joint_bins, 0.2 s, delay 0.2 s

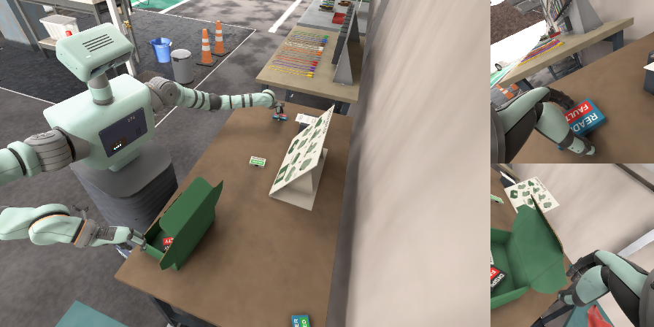R joints 112 108 -105 130 100 -28 18, 461 -268 1041, 23 17 -96, 79 55 28, 26, tips 12 20 105, 18 59 105, 3 58 105. L joints 15 54 31 58 32 -77 102, 378 800 817, 35 11 -93, 30 -95 0, 73, tips 13 4 104, 18 -82 105, 3 -82 105. Torso joints 219. Base. Camera 857 -378 1695, -36 59 -72, 84 55 4

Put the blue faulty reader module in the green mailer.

128 129 128 129 128 128 128 83 128 128 128 128 128 128 128 128 128 130 129 126 125 127 127 127 137 128 122 128 128 134 128 128 133 128 128 128 128 128
